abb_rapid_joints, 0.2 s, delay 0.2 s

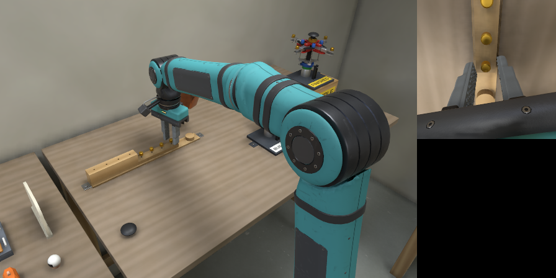R joints 8 6 100 0 73 69, 705 -95 890, 0 0 -100, 98 22 0, 29. Camera 0 378 1499, 60 -54 -59, -66 -76 2
MoveAbsJ [8.4,6.2,100.1,0.0,73.5,69.0], vmax, fine, tool0;
g_MoveTo 28.6;

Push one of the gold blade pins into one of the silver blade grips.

MoveAbsJ [8.3,6.0,99.3,0.0,74.5,69.0], vmax, fine, tool0;
g_MoveTo 0.0;
